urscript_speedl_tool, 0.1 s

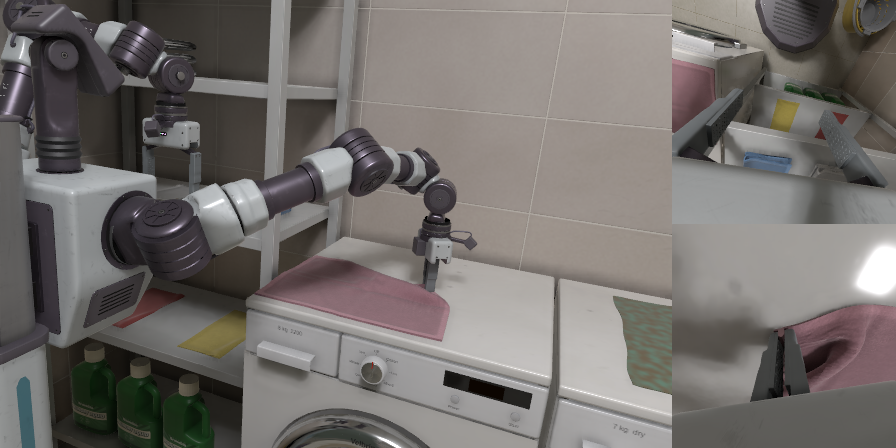R 246 447 1105, 0 100 0, 15 0 -99, 5. L -326 236 1059, 0 100 0, -92 0 39, 104. Camera 445, 2 26 96, 100 -8 0

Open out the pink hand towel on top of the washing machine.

speedl(in_tool([0.017, -0.007, -0.022, 0.12, 0.11, 0.08]), a=5) # right
rq_move(244) # right
speedl(in_tool([0.000, 0.000, 0.000, 0.00, 0.00, 0.00]), a=5) # left
rq_move(0) # left
